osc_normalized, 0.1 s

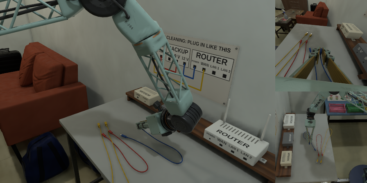R 783 -245 86, 8 81 -59, 100 -10 0, 11. Base. Camera 246 -870 672, 57 70 -44, 78 -63 1

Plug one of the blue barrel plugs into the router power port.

[0.023, -0.079, 0.027, -0.008, -0.007, -0.111, 1.00, 0.000, 0.000, 0.000]
